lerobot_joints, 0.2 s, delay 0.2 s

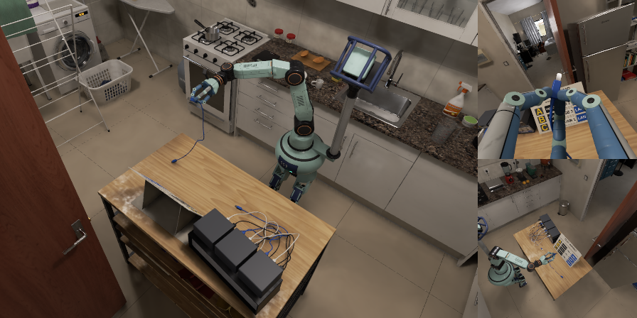R joints 55 9 89 91 55 40, 522 -363 548, 98 0 -19, -14 -68 -72, 6, tips 0 -18 146, 7 4 145, -4 7 142. Torso joints 291. Base. Camera 1480 641 1574, -56 -41 -72, -64 77 6
{"j1.pos": 54.8, "j2.pos": 9.1, "j3.pos": 89.2, "j4.pos": 90.6, "j5.pos": 54.7, "j6.pos": 40.2, "grip.pos": 4, "thumb_x.pos": 0.0, "thumb_y.pos": -17.5, "thumb_z.pos": 146.3, "index_x.pos": 7.3, "index_y.pos": 4.2, "index_z.pos": 145.0, "middle_x.pos": -3.6, "middle_y.pos": 6.6, "middle_z.pos": 141.6, "t1.pos": 290.9, "forward.pos": 0.0, "left.pos": 0.0, "turn_left.pos": 0.0}

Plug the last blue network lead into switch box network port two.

{"j1.pos": 57.9, "j2.pos": 10.9, "j3.pos": 81.7, "j4.pos": 91.2, "j5.pos": 64.9, "j6.pos": 59.5, "grip.pos": 0, "thumb_x.pos": -1.0, "thumb_y.pos": 0.9, "thumb_z.pos": 137.0, "index_x.pos": -3.7, "index_y.pos": -12.8, "index_z.pos": 135.0, "middle_x.pos": 5.5, "middle_y.pos": -2.9, "middle_z.pos": 134.7, "t1.pos": 290.9, "forward.pos": 0.0, "left.pos": 0.0, "turn_left.pos": 0.0}
